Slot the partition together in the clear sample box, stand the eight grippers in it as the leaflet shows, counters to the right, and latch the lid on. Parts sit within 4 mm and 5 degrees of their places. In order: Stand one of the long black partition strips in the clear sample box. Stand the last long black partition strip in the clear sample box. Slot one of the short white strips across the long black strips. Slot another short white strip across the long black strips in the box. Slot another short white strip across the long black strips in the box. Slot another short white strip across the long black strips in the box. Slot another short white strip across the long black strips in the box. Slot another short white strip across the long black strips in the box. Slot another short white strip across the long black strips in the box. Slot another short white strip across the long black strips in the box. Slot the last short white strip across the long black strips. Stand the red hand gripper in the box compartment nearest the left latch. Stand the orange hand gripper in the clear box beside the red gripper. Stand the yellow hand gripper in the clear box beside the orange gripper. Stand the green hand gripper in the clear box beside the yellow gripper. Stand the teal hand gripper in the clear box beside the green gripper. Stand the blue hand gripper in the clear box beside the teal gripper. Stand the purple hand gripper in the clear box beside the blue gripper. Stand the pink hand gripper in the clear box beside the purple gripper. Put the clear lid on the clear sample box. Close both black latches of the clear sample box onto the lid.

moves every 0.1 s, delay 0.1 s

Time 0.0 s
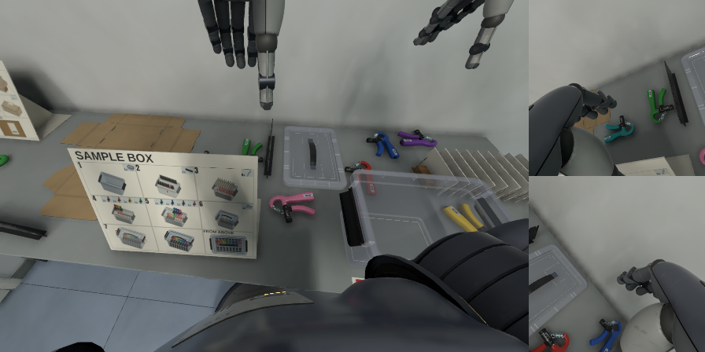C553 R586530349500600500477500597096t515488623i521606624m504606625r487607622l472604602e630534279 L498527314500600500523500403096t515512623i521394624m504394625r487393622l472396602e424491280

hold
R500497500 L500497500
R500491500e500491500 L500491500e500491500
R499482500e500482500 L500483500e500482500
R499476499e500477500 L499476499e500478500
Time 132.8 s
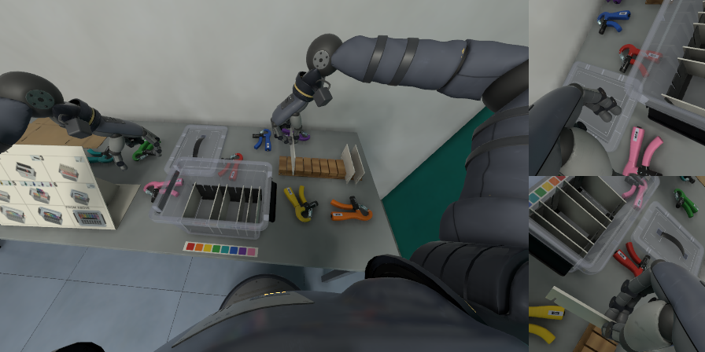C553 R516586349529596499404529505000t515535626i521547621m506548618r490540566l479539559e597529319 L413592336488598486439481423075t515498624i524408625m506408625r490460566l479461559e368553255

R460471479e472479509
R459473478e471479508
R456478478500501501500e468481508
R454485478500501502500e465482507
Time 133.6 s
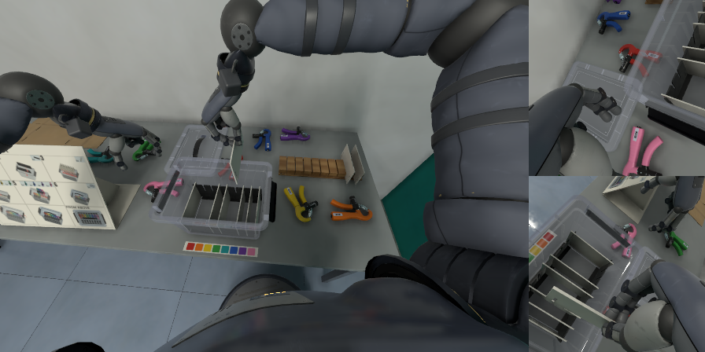C553 R479574331527596499404527506000t515535626i521547621m506548618r490540566l479539559e571516325 L413592336488598486439481423075t515498624i524408625m506408625r490460566l479461559e368553256

R453518485500501502500e456501504
R454521485500501502500e456504502
R456522486500501502500e458507501
R460524488500501502500e462510500
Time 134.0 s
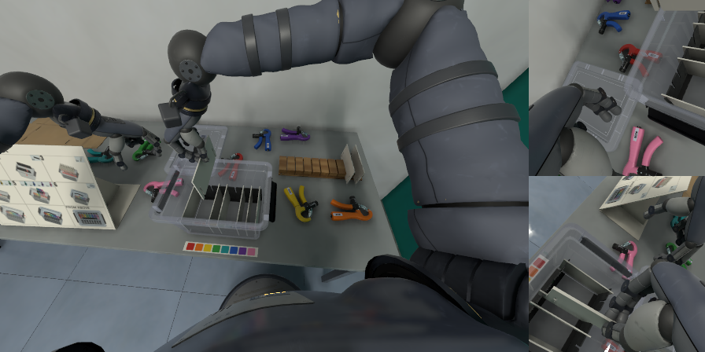C553 R458582324525597498403525507000t515535626i521547621m506548618r490540566l479539559e551517327 L413592336488598486439481423075t515498624i524408625m506408625r490460566l479461559e368553256

R476531493e476512501
R493538497
R501540500500500501500
R502539501
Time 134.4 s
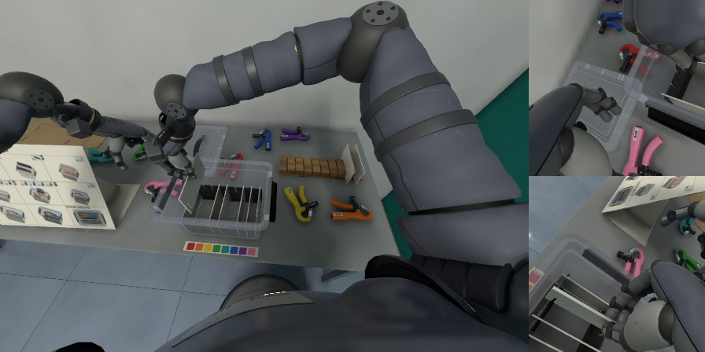C553 R449596322524597498403524508000t515535626i521547621m506548618r490540566l479539559e539522328 L413592336488598486439482423075t515498624i524408625m506408625r490460566l479461559e368553256

R501531500
R500521499e497507501
R500510499
R501503500
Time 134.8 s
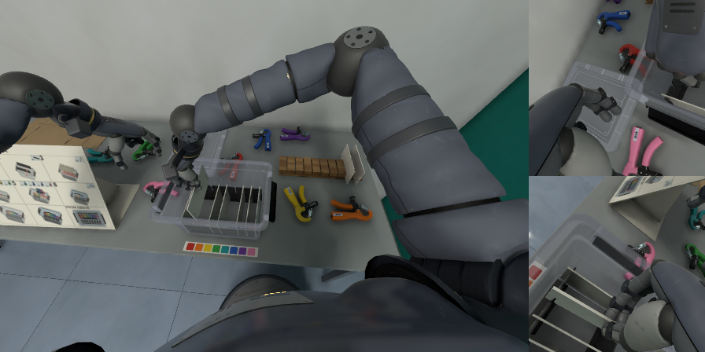C553 R449608322523597498403524508000t515535626i521547621m506548618r490540566l479539559e537529329 L413592336488598486439481423075t515498624i524408625m506408625r490460566l479461559e368553255

hold
hold
R501503501500502501500
R501507501500503501500
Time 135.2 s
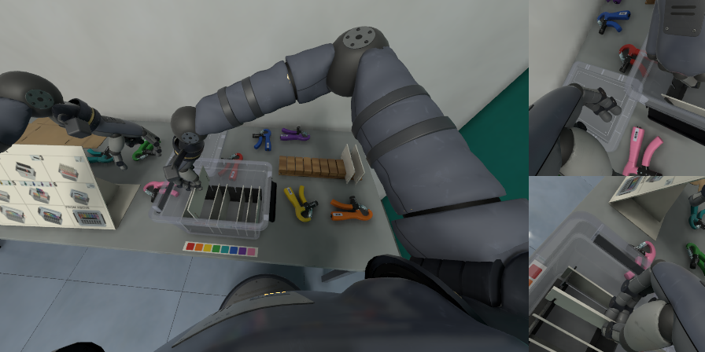C553 R449609322523597498403523508000t515535626i521547621m506548618r490540566l479539559e537529329 L413592336488598486439481423075t515498624i524408625m506408625r490460566l479461559e368553255

R501511501500502501500
R500513501
R500515501500501500500
R500515500
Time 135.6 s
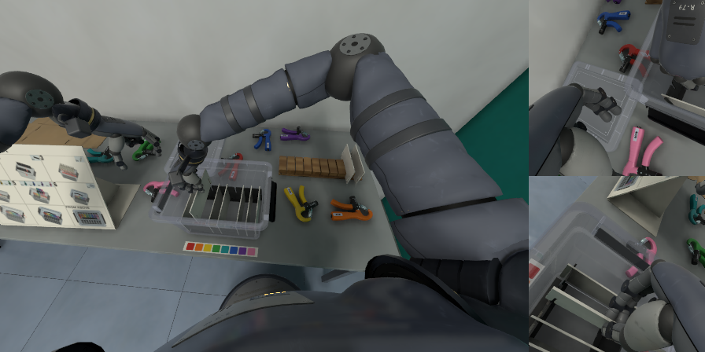C553 R449614322522598497403522511000t515535626i521547621m506548618r490540566l479539559e537531330 L413592336488598486439481423075t515498624i524408625m506408625r490460566l479461559e368553255

R500516499
R500516499t501506498e496505500
R500516500t501509497
R500517500t501513496
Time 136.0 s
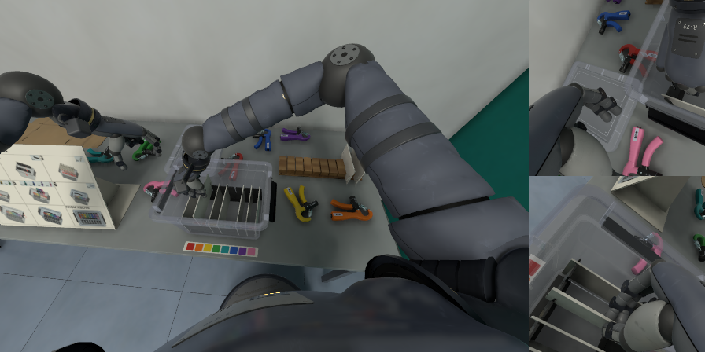C553 R449621322522598497403522511000t515534626i521547620m506548618r490540566l479539559e535535330 L413592336488598486439481423075t515498624i524408625m506408625r490460566l479461559e368553255

R501517500t502517494m499497498
R501517501e500515502
R501516500t501517494i500495497m499497499e503521503
R500515500
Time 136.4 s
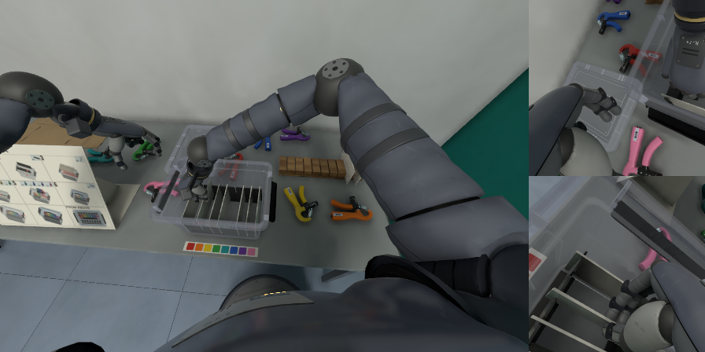C553 R450629322522598497403522511000t514535625i521547620m505548618r490540566l479539559e535543331 L413592336488598486439482423075t515498624i524408625m506408625r490460566l479461559e368553255

R500514500
R500511500
R501506500
hold
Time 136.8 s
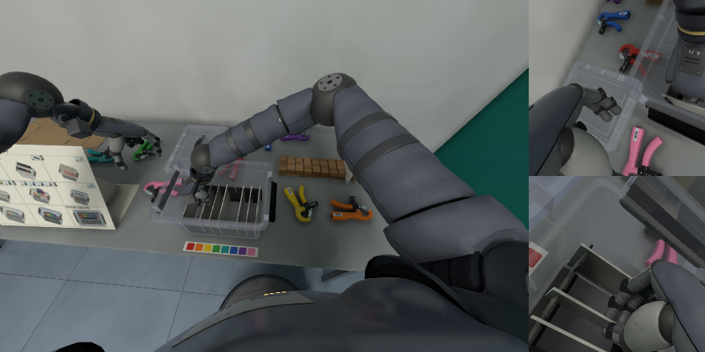C553 R450634322522598497403522512000t514535625i522547620m505548619r490540566l479539559e534546331 L413592336488598486439481423075t515498624i524408625m506408625r490460566l479461559e368553255

R501500500
hold
Rt500494500i500502502m500503503
Rt502495500m500505503
Ri501503502m500506504
Rt501494500i501504502
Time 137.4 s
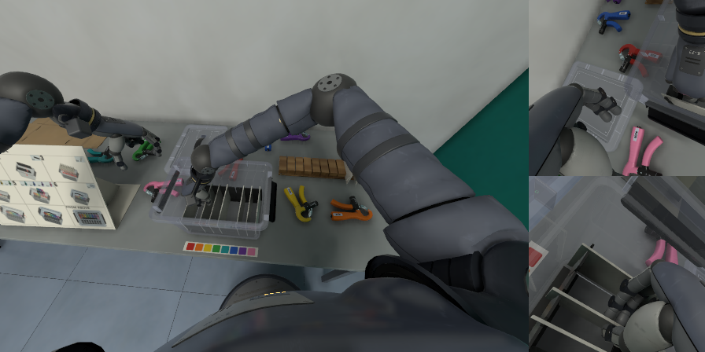C553 R450634322522598497403522512003t515532625i522549622m505550621r490540566l479539559e534546331 L413592336488598486439481423075t515498624i524408625m506408625r490460566l479461559e368553255

Rt499497500i502505502m500501501
Rt499499500i500503501m500499500
Ri499500501
Rt500502500m499499501
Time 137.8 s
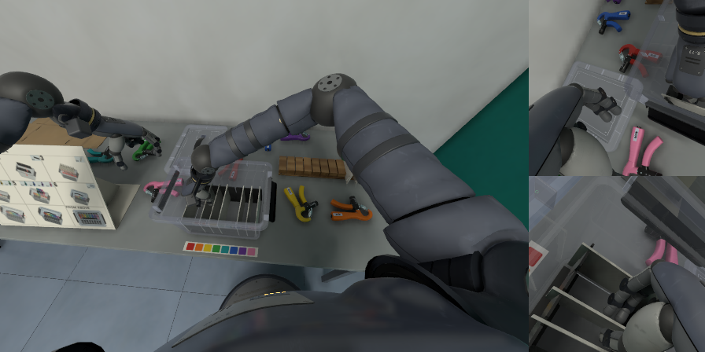C553 R450634322522598497403522512011t515528625i523553624m505554623r490540566l479539559e534546331 L413592336488598486439481423075t515498624i524408625m506408625r490460566l479461559e368553255

Rm499499501
Ri499499500
hold
hold
R500492500
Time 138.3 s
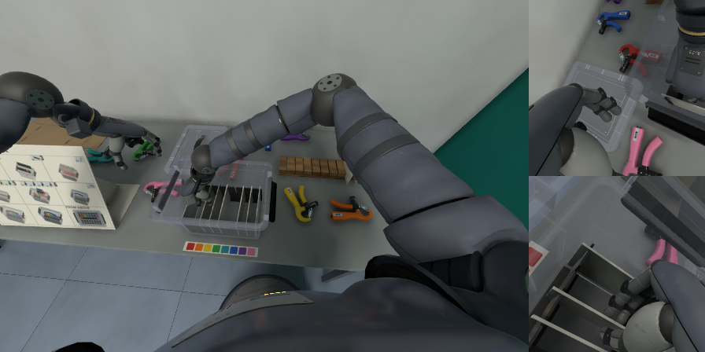C553 R450634322522598497403522512008t515530625i521552625m504552624r490540566l479539559e534546331 L413592336488598486439481423075t515498624i524408625m506408625r490460566l479461559e368553255

R500482500
R500470500
R502462500
R513462503500499500500e519476501
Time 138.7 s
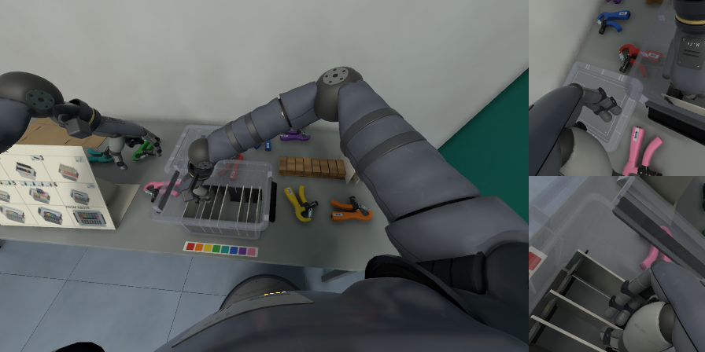C553 R450627323522598497403522512008t515529625i521552625m504552624r490540566l479539559e536542331 L413592336488598486439481423075t515498624i524408625m506408625r490460566l479461559e368553255

R526467507500499501500e531477502
R538473511500498501500e543482502
R547477513500498501500e551487500
R550478514500498501500e555490497
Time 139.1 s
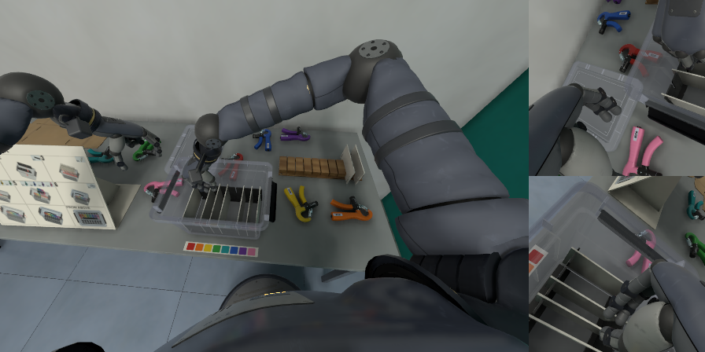C553 R462611326520598498403521510008t515529625i521552625m504552624r490540566l479539559e555532332 L413593336488598486439482423075t515498624i524408625m506408625r490460566l479461559e368553255

R549479514500498502500e556492493
R549480514500497502500
R550482514500498501500
R551485514500498501500
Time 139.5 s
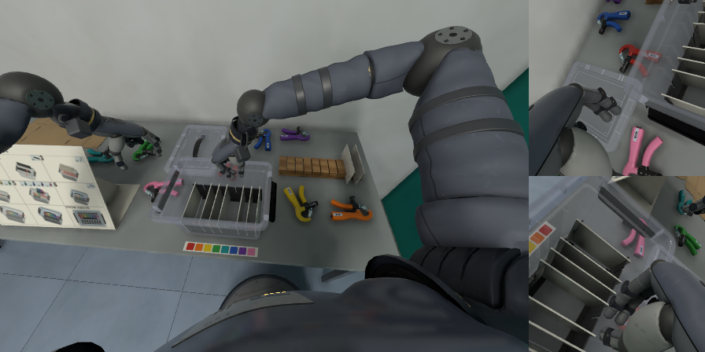C553 R481603331517598499402517507008t515529625i521552625m504552624r490540566l479539559e573529329 L413592336488598486439482423075t515498624i524408625m506408625r490460566l479461559e368553255

R552488515500498502500e553506479
R553492516500499503500e549509476
R553496516500499502500e548511473
R553502516500499502500e543515472
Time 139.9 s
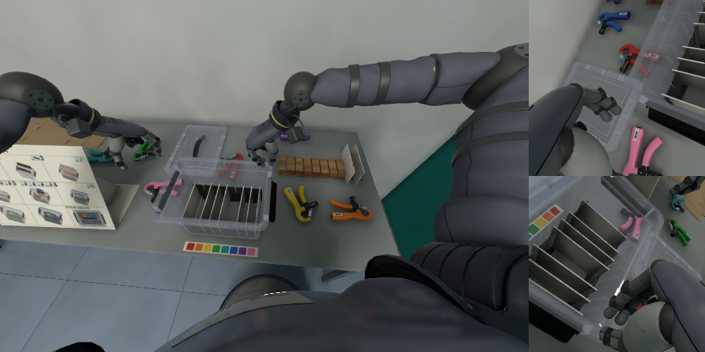C553 R504598338514599500401514505008t515529625i521552625m504552624r490540566l479539559e597532320 L413592336488598486439482423075t515498624i524408625m506408625r490460566l479461559e368553255

R552506516500500503500e538515471
R552510516500500503500
R551513516500500503500
R550516517500501503500
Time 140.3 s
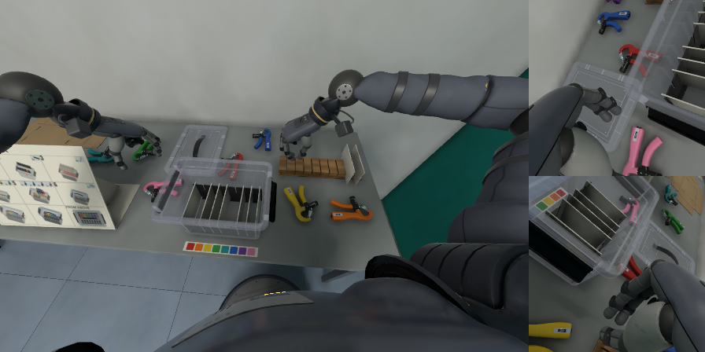C553 R530600346508600500400508504008t515529625i521552625m504552624r490540566l479539559e617541304 L413592336488598486439482423075t515498624i524408625m506408625r490460566l479461559e368553255

R550516518500501503500
R550516519500501503500
R549516521500501503500e510506485
R548516522500501502500e506504491
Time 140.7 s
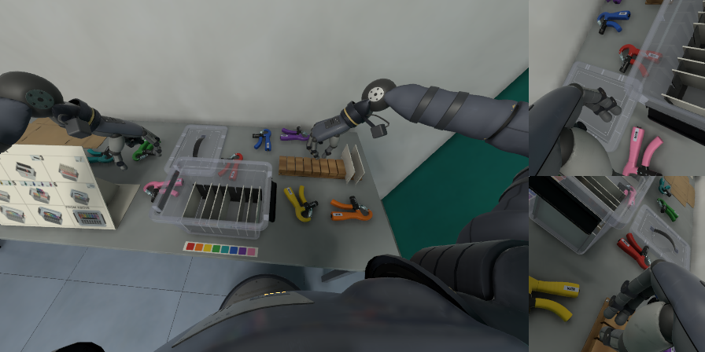C553 R551607354503600500400503506008t515529625i521552625m504552624r490540566l479539559e624546295 L413592336488598486439482423075t515498624i524408625m506408625r490460566l479461559e368552255

R547516523501501502500e503504495
R547516523501501502500
R547516524500501501500
R544515524
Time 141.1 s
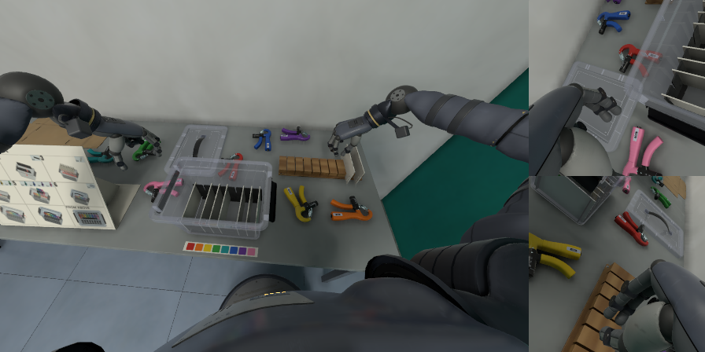C553 R570614362499600500400499507008t515529625i521552625m504552624r490540566l479539559e625548294 L413592336488598486439482423075t515498624i524408625m506408625r490460566l479461559e368553255

R539514522
R529510517
R519506511
R509503505501500500500
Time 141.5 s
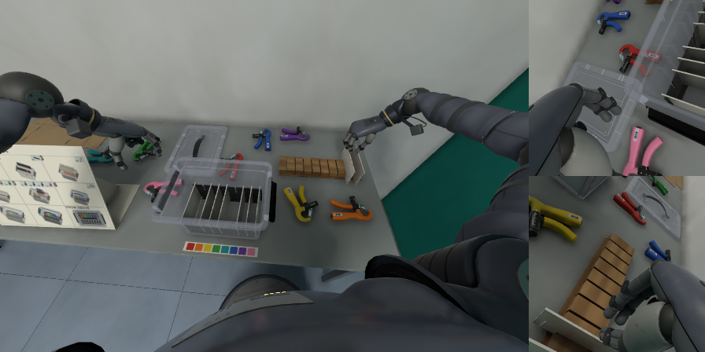C553 R586620371499600500400499508008t515529625i521552625m504552624r490540566l479539559e622551298 L413592336488598486439481423075t515498624i524408625m506408625r490460566l479461559e368553255

R503501501
hold
hold
R500508500t500503500i503509501m502509502
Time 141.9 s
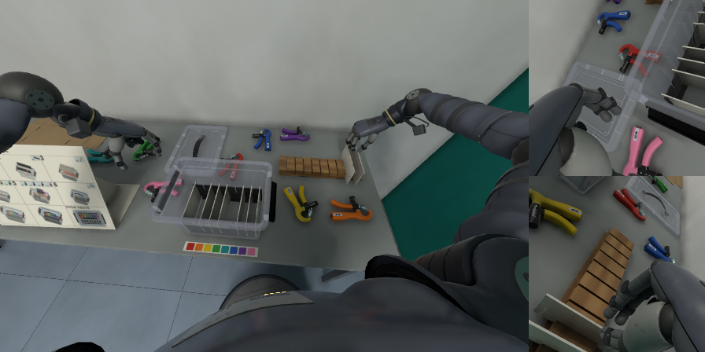C553 R589620373499600501400499508008t515529625i521552625m504552624r490540566l479539559e621551300 L413592336488598486439481423075t515498624i524408625m506408625r490460566l479461559e368553255

R500517500499500499500e496502505
R500522500e494503508
R500521501
R500518500i500501500
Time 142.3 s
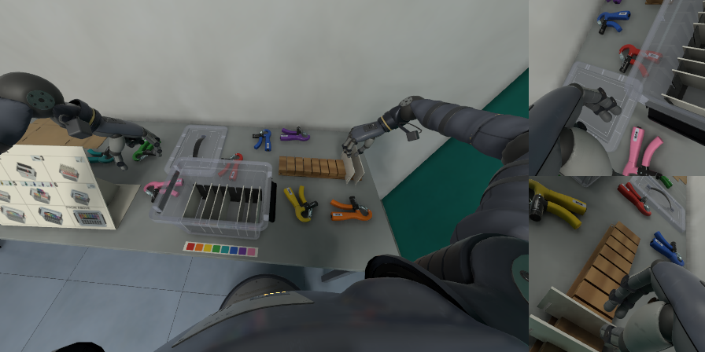C553 R589629373500600499400500508014t515532625i524561626m506561626r490540566l479539559e619554302 L413593336488598486439482423075t515498624i524408625m506408625r490460566l479461559e368553255

R500512500
R500506500
hold
hold
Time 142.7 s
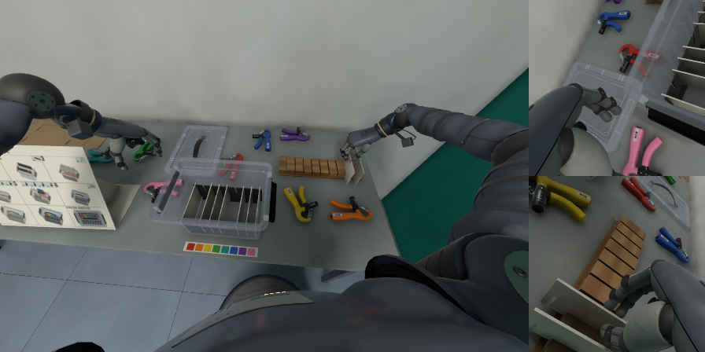C553 R589633373500600500400500508014t515532625i524561626m506561626r490540566l479539559e618555303 L413593336488598486439481423075t515498624i524408625m506408625r490460566l479461559e368553255

hold
Rt500506500i500495500m500495500
Rt500507500
Rt500507500i500494500m500494500
Rt500507500i500494500m500494500
